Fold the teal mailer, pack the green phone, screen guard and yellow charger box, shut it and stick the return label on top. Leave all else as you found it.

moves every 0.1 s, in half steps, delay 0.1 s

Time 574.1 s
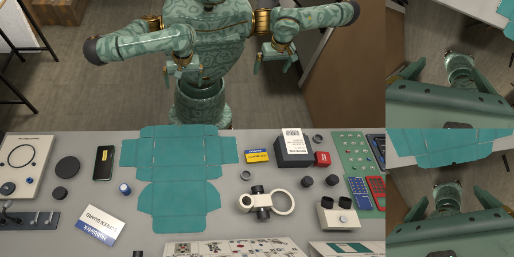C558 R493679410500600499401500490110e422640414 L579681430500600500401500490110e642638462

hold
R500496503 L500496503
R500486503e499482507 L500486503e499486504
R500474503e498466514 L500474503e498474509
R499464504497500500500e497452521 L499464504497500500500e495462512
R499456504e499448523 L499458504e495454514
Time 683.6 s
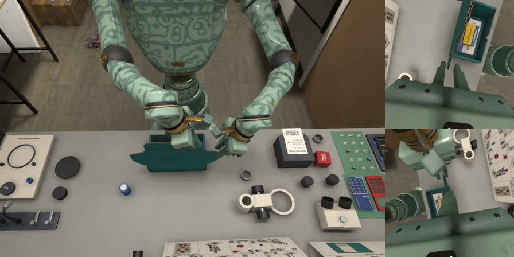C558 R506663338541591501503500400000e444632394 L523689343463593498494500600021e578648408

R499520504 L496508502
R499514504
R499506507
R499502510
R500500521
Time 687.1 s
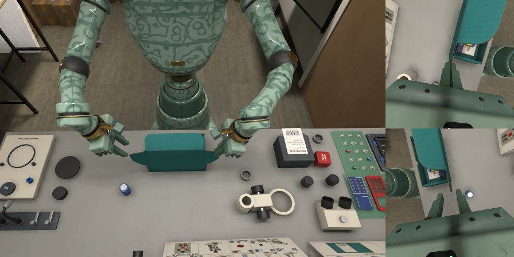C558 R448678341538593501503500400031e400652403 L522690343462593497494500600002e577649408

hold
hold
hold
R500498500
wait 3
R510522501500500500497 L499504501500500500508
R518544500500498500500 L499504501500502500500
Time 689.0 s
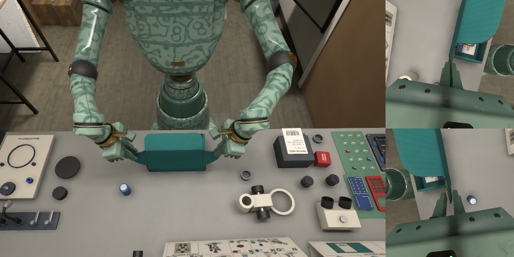C558 R453689341537593501503499400016e405658405 L522690343462593498496500600002e576649407

R504500522500566500497 L492504525503438500500
R507500525500572500500 L490504526504428501500
R511500523500574500497e488530532 L487504526501424501500e519518524
R516500522500574500500e502526525 L486504522501424501500
R518500519500576500497e510522516 L481506521503424503500
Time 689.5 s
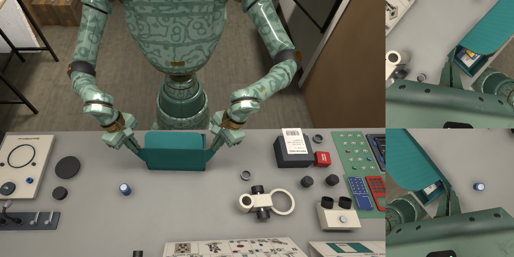C558 R454689347532593480448499415005e399665414 L519690348469593478444501583003e584652414

R522500517500576500500e519518509 L480506517503424503500
R522502514499574499500e529516504 L478506516501426501500
R525504511496570499500e537516503 L478506513499428501500
R525504511494566498500e544518504 L478508510495432503500
R525504511493560496508 L478508510492438503500
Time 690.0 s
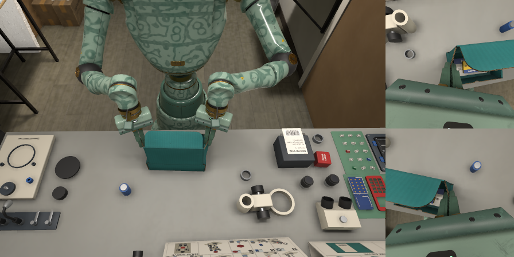C558 R459689351512592462405499468002e404670417 L514690353490592463404501529003e579654412

R522508514487548497500 L481512513488448505500
R519512517480536496500 L485514516479460506500
R514516523474522496500 L491520522472476505500
R509522526469508496500 L495524527468490503500
R505528528467498498500 L499528528466498502500
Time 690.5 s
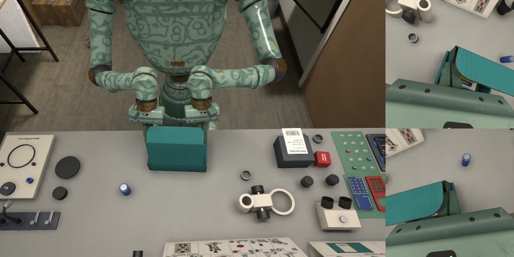C558 R463691355496584446400502510002e411677423 L510693357506584446401498487002e573660413

R502530528467494501500e445506535 L500530527467502501500
R500532524469494502500e448500529 L500530524469506499500
R498534520470494500500 L498530520470506498500
R500532516473496500500 L498528517473504497500
R499528513479496500500 L498522514477502499500
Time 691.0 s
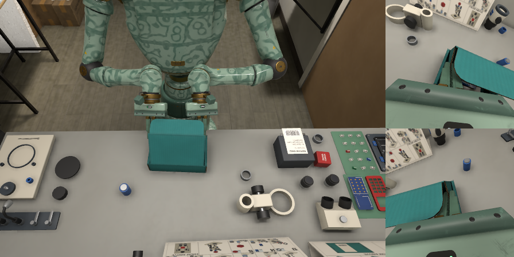C558 R463697362498563422400505507003e398679432 L510700363505563423401495489003e578667423

R501520508489498501500 L496514507487502499500
R500512503
R501508499503498500500 L497500500500500500500
R501506499
hold
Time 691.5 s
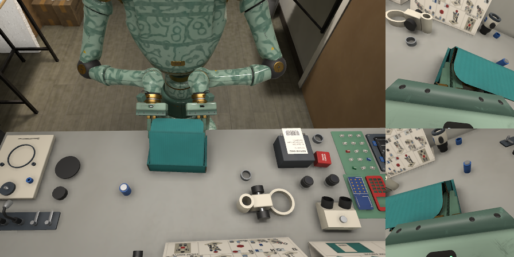C558 R463700364498553415400506506002e395679435 L510703365505554416401494490003e578670426

R500506500503498500515 L497500500500502500490
R503506503502500504500
R500504506502502510500
R499498510504496511500
R495492514502490510500
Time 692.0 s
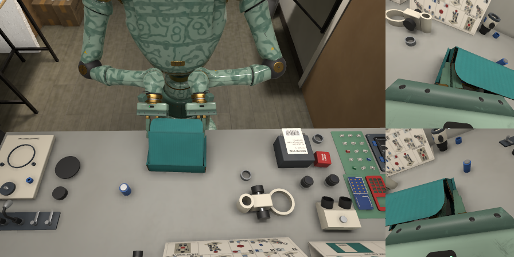C558 R463701365497554416400503506018e397680435 L510703365504554416401494491002e578669426

R496482526499492507500
R494474537500496503500e488500513
R466474529e464490514
R440476511503496503500e437472511
R453478499512478516500e435454486
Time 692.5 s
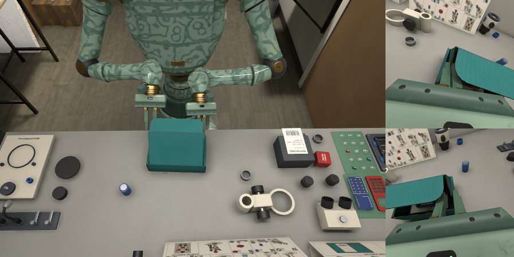C558 R460696371499554416400498501017e392679438 L510703365504554416401494491002e578669426

R486478495523456528504
R504480493531444535500
R505478494533440535500
R502476494535440536500
R501476496534442538504
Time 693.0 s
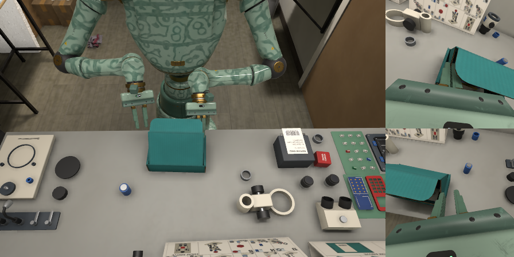C558 R455691370513571431410478461021e379665429 L510703365504554416401494491002e578669426

R501476496532442536500
R501478496533440535500
R503478497533440535500
R503478497532442536504
R504480498532442536500
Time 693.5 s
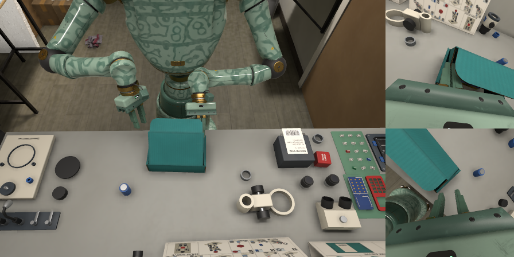C558 R455685370514592462454472416025e380650414 L510703365504554416401494491002e578669426

R511482496532446533513
R543486490521464524500
R574490483511482512508
R580496482
R570502487500500500506
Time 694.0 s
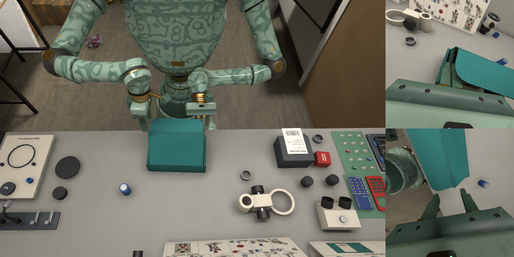C558 R464681367500599486496486401050e396639399 L510703365504554416401494491002e578669426

R567512490
R566516492 L503500497501500499515
R552516495 L511500491501510496500
R534512498e533518499 L517498483499520492500e537460482
R518508500e517514502 L514494491498520490500e534462485
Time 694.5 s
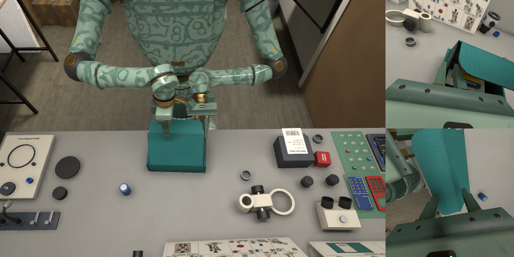C558 R481684365499599487497487401056e413640395 L511703365503555416400496494017e580668425

L509492508498516490500
L505484528500510494500
L509474538500504497500
L536472526
L560478505501504499503e561458516
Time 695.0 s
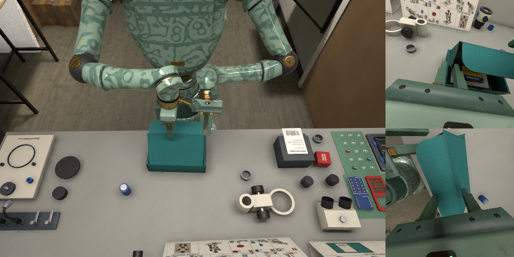C558 R483685365499599486496486401056e415641395 L514699368496554416400502506017e587662425

L545494489507526493500e565428502
R501500501 L512508481513552485500
R507506504 L493514481516564482500
R513512506 L492516482517568483504
R512510505 L495518485517568483500e520416475
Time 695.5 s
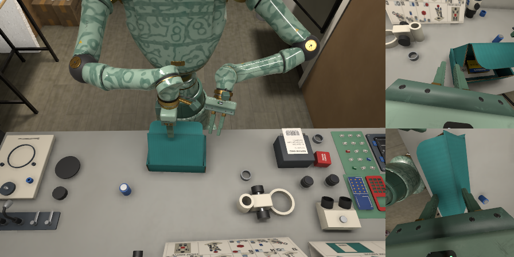C558 R484685365500599486496486401056e415642395 L521699366477562425407509536020e601646426

L496516486517568483500
L493516486519568482500
L492514488519566485504
L498508490513550488500
L500504494509534492500
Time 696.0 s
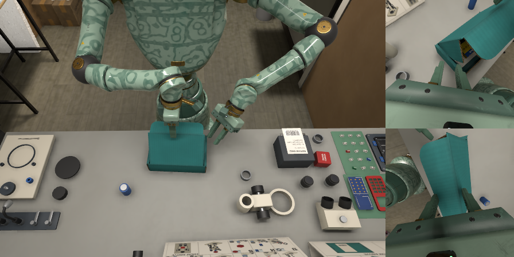C558 R485687366500599486496486401056e416643395 L520704362451578460447510584028e599622414

L498506496507524493500e426422451
L501502487502520491500e487502491
L505502491502520491500e532558521
L510504498507526493503e525556517
L505506497511542488500e494542498
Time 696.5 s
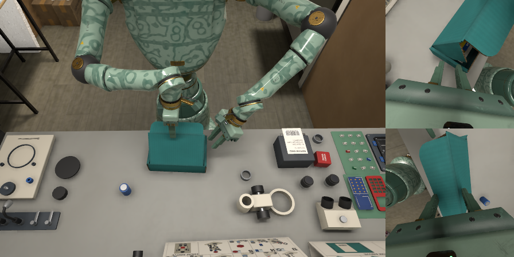C558 R485687366500599486496486401056e416643395 L520705360449583477470508595028e592613408

L498510496513554485540
L487518494511542491540
L481526491505520497523
L485520492
L494506498
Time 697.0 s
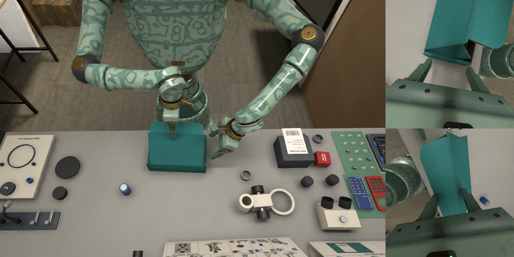C558 R485687366500599486496486401056e416643395 L519709358453588501503500600084e586623404

hold
hold
L490512502
L483522504
L486522504
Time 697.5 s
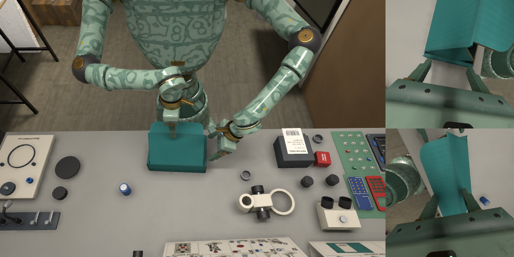C558 R485687366500599486496486401056e416642395 L518711358453588501503500600084e585625404

R500502500 L496518502
R500514503 L500512500
R500526506 L500512500
R500530503
R500526497
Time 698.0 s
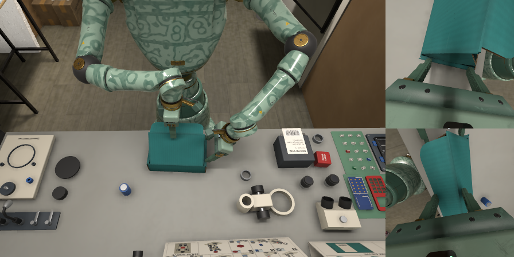C558 R485689367500599486496486401056e416644396 L516714358452588501503500600084e583627403

R500524494 L500512500
R499526492
R498528490497500500497
R498526490494500500496
R499524489493500502500
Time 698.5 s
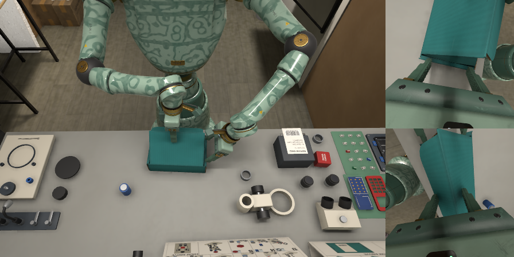C558 R485696366500599486496486401055e417648398 L516714358452588501503500600084e583628403

R498524487492500501497
R498524487489500501500
R498526490486500501500
R498532496
R499534501497500500504
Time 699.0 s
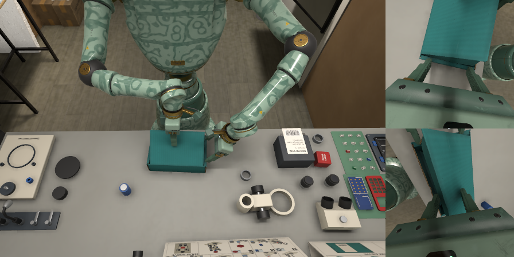C558 R485701364500597477496477403051e417652400 L516714358452588501503500600084e583628403

R498530506504500501500
R499524510508500499503
R499518513514500499500
R501516517518500500500
R500516521
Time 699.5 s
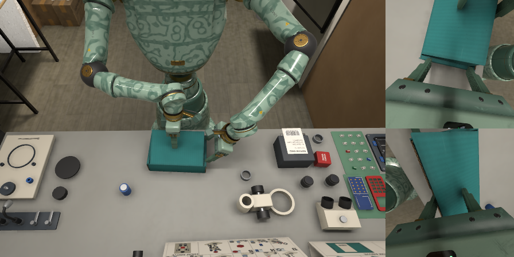C558 R485707365500598480496480402057e417655401 L516714358452588501503500600084e583628403

R501518523
R500520518
R501518514
R501520508
R500520506503500500500
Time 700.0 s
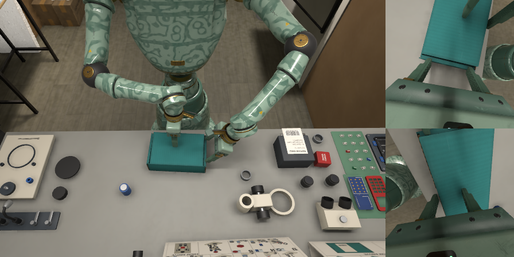C558 R485711369500599485496485401056e417657403 L516714358452588502503499600084e583628403

R500512503
hold
hold
R501496501 L500508500
R500486503 L500506500
R502464504 L500504500
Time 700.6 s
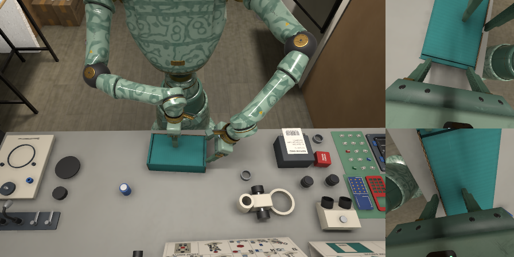C558 R485713370500599485496485401056e417658403 L516714358452588502503499600084e583628403

R493444505 L501500501
R457434510e453474490 L507484501
R416434514503500500500 L517466502e519468503
R389448520506498500500 L547442507497500497500
R377462525508498499500 L583432515494500495489
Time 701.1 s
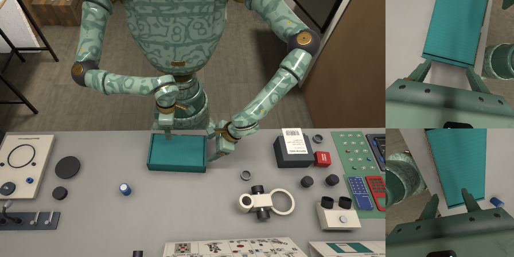C558 R477700372500599486496486401056e407652401 L518711358453588501503500600084e585624403

R376472529510498501500 L610450530484496488500
R377474530510498501500 L619476546473492482483e595462586
R374476530510496501500 L620488555469490478500e597488607
R373476532510496501500 L621490556469488478491e588500618
R373476532509496502500 L622492555469488478500e576506626
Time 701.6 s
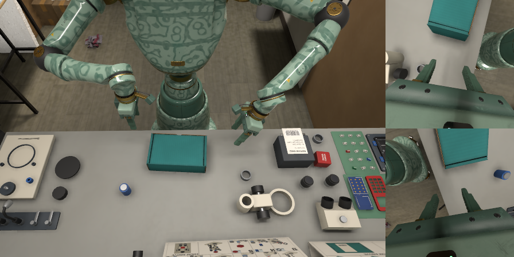C558 R444691378501600493499493400056e377644412 L545700367464592483499517598065e607614423

R379476529509498502500 L621492556469490478492e562514635
R398480525507498501500 L621490556470490476500e550520646
R422486519507498501500 L624490556470488476491
R457492513 L625490555469488478500
L621488553469488478495
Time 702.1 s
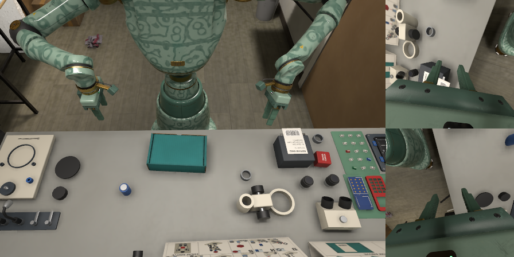C558 R416686385500600499502499400056e358635430 L576697382486588455496544589039e622617460

R497500500 L601490546475490480500
L576492535481494486500
L541496517491496492500
hold
L503500500
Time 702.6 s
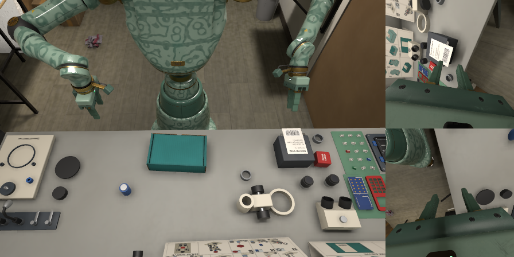C558 R414686385500600500502500400056e357634431 L599695393502579438498562579034e621618487

hold
hold
Re499500501 L506522487482500500500e496524504
L513542474466500499500e493548507
L511544475466500499500e500528482
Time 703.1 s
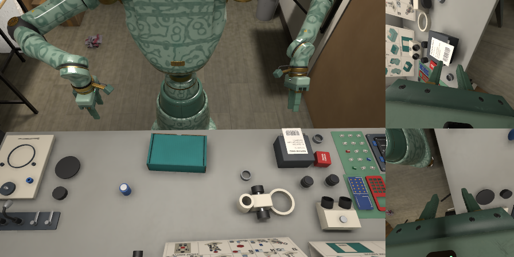C558 R414686385500600500502500400056e357634431 L600697392503576435498565576034e621620487

L507534483476500500500e510490450
L503530484482502500500e513476428
L500528482483502501500e509482423
L498528472487502502500
L499530462
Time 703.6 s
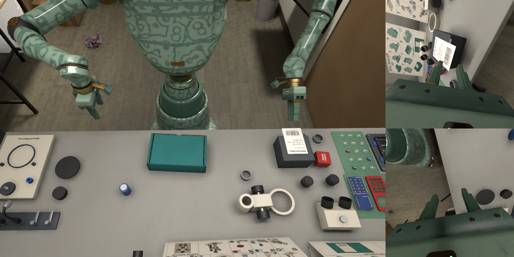C558 R414686385500600500502500400056e357634431 L602707387502559419500581559034e623620475

L501526463
L498520475e495506458
L499508489e498506485
L500502497e498504496
hold
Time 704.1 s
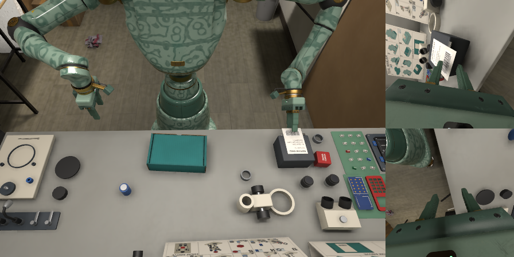C558 R414686385500600500502500400056e357634431 L602712379501557418499582557034e622621460

hold
L500500500500500500466
hold
hold
hold
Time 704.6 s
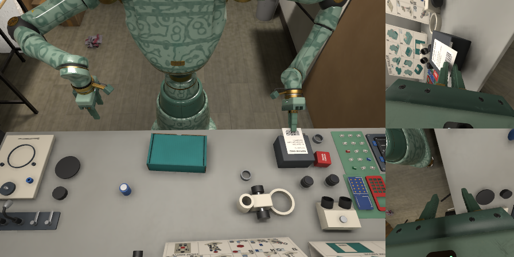C558 R414686385500600500502500400056e358634431 L602711379501555417500583555006e622621460

hold
hold
hold
L501514508
L501508514
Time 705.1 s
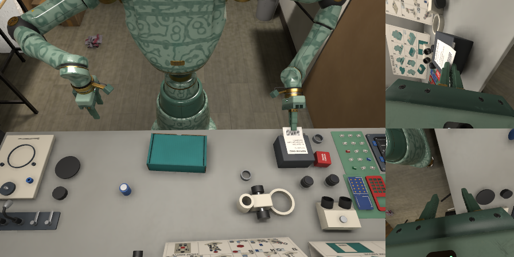C558 R414686385500600500502500400056e358634431 L602710379502554416501584554004e622621460

L500502524
L501494533
L501482544
L501470544
Re500502500 L499454534e500478569
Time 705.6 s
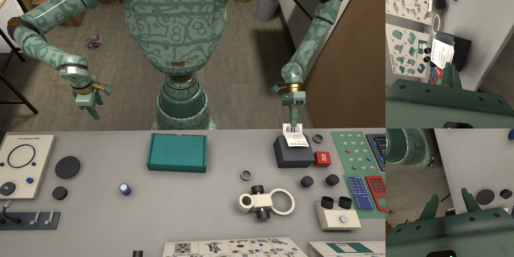C558 R414686385500600500502500400056e357634431 L602707384501556417500583556000e623620469

L498446533
L474438530
L439432521
L402452502500502500500
L380480479
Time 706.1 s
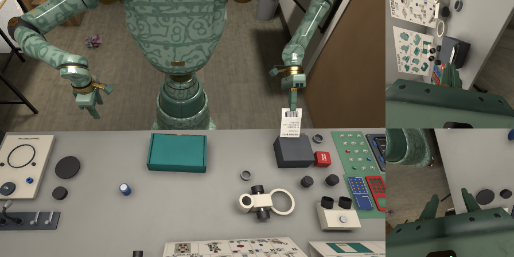C558 R414686385500600500502500400056e357634431 L596692392501557418499582557000e622613485

L368498466500502500500
L366500464
L366498464500502500500
L365498466e453558339
L368500466500502500500e429558344
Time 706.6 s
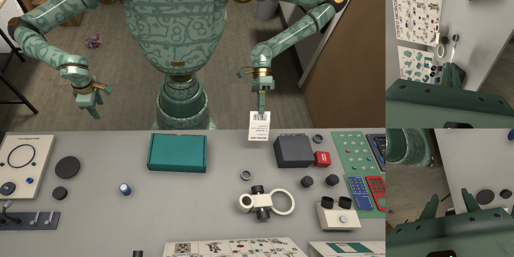C558 R414686385500600500502500400056e358634431 L562689383500557418500582557000e621624454

L368498466501502499500e413558359
L366498464e397560375
L365498466500502500500e389558394
L366498464e383552412
L368496466500502500500e379544428
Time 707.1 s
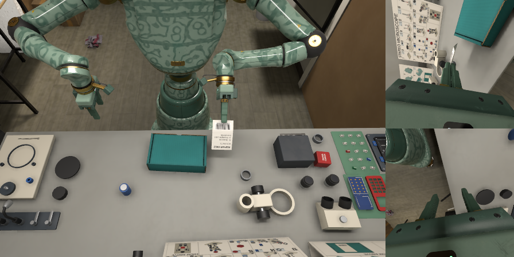C558 R414686385500600500502500400056e358634431 L526689373499557418501582557000e597640418

L366496464e376534441
L368498466500504500500e375526454
L386498472e393514467
L412498479e418506478
L450496488
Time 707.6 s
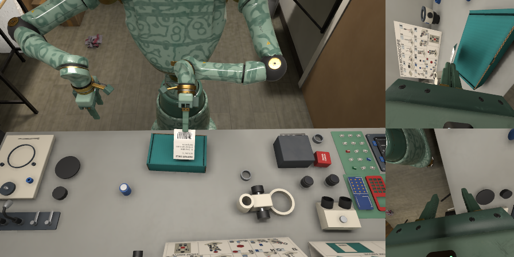C558 R414686385500600500502500400056e358634431 L492689363498557418502582557000e565649403

L483498495
hold
hold
L500498500
hold
